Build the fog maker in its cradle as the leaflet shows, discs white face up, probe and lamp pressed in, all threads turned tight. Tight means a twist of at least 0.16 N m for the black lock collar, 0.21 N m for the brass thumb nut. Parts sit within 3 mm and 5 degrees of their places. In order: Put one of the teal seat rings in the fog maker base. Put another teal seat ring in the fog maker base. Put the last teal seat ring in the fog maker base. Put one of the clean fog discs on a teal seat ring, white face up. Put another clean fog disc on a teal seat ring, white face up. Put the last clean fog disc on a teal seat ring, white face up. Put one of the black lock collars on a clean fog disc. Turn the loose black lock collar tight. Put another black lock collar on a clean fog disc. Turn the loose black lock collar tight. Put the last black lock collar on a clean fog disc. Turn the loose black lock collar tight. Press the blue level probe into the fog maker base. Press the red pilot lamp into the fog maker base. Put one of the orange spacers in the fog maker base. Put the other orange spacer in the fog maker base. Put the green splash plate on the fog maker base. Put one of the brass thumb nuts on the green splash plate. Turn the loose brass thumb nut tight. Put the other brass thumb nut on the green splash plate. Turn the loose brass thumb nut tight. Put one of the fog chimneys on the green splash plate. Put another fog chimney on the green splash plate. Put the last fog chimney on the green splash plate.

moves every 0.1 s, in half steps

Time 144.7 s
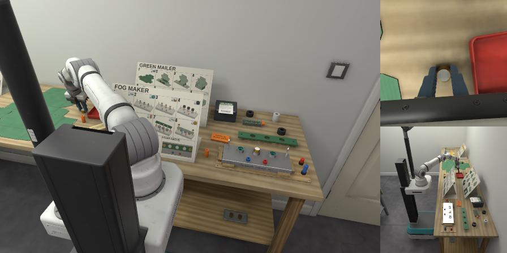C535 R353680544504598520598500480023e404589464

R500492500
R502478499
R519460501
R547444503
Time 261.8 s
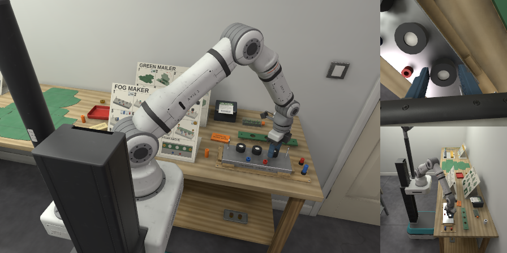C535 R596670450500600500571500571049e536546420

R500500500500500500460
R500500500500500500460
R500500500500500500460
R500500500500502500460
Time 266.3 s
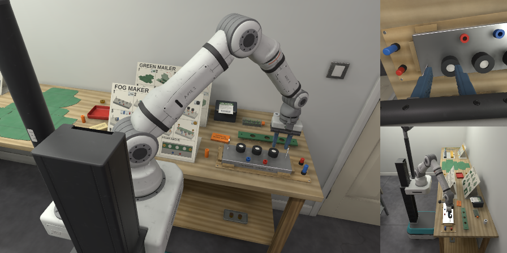C535 R599657445501600501401501516036e533539415

R529484469500388500500
R528492475498386501500
R529496479498386501500
R528500482500386500500
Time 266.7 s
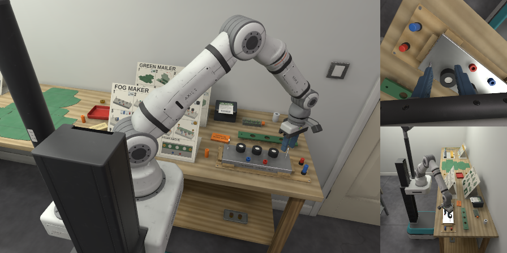C535 R604654440500600500419500441036e535540412

R530504483500386500500
R529508483500386500500
R529510485500386500500
R530512487500388500500
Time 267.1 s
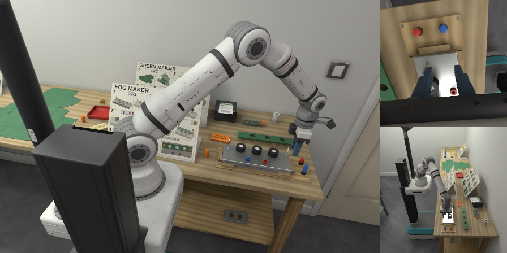C535 R610656436501600500485501401036e538544410

R530514487500388500500
R532516489500386500500
R533518486498386501500
R537518485498388501500
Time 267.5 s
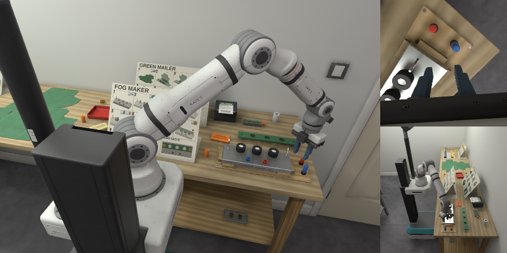C535 R617659434500600500559500419036e543549410

R537520485500396500500
R535520486500408500500
R528518488500432500500
R519516493500456500500
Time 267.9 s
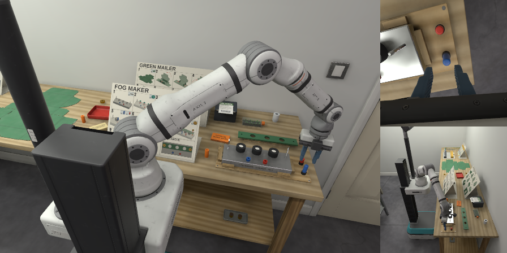C535 R624663431500600500595500470036e547556409

R510512497500478500500
hold
hold
R500500500
hold
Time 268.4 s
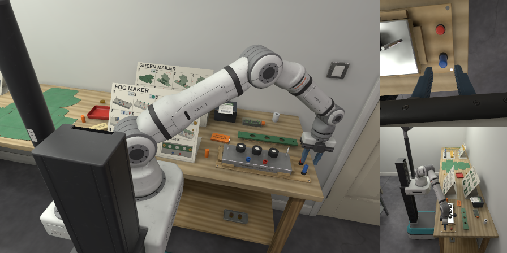C535 R625664431500600500598500480036e549557409

R500502500
R501514502
R499528504
R502542506
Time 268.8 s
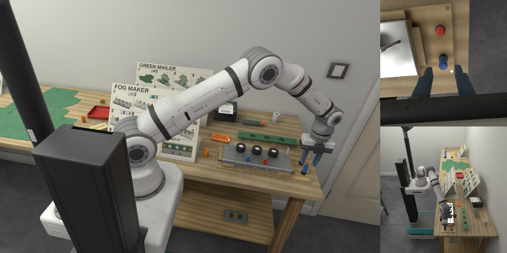C535 R625667431500600500598500479036e549559409

R501544504
R500540500
R498532501
R500518500
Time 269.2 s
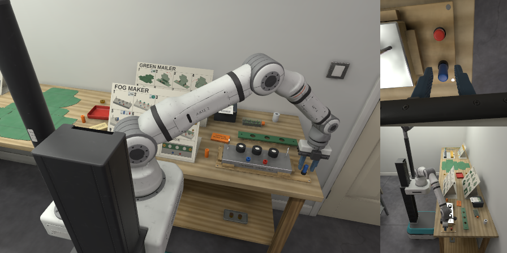C535 R625675432500600500598500479036e552564410

hold
hold
hold
R498500501500498500464
hold
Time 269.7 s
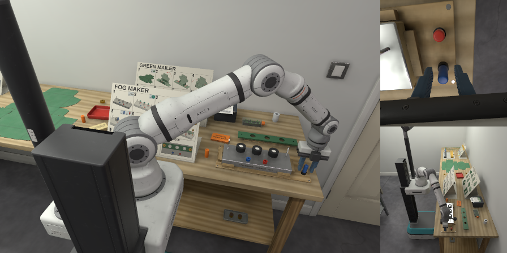C535 R625676432500600500598500480035e552564410

hold
hold
hold
hold
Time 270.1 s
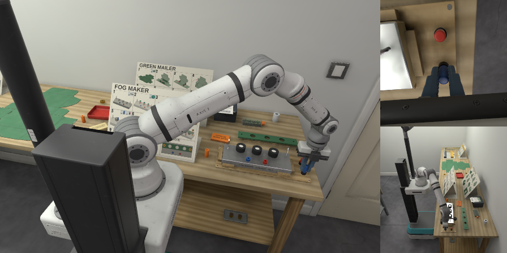C535 R625676432500600500598500480015e552564410

R500492500
R502480499
R492464500
R472452504
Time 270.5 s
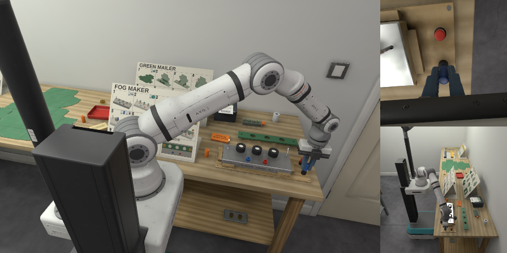C535 R625674432500600500598500480014e551562410

R445446510
R417452516
R399464519
R391474519
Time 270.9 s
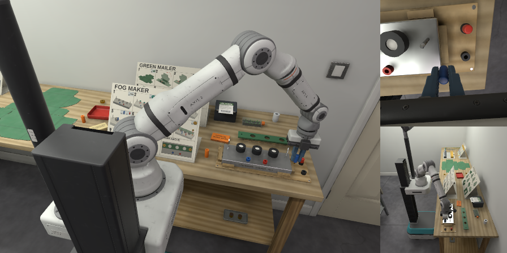C535 R610663434501600500598499480014e541547411

R389484519
R390490521
R388494522
R387496520
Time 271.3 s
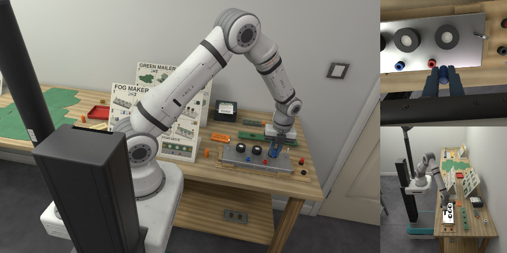C535 R590661438501600500598499480014e529535413

R395500518
R409504516
R435510512
R460516507
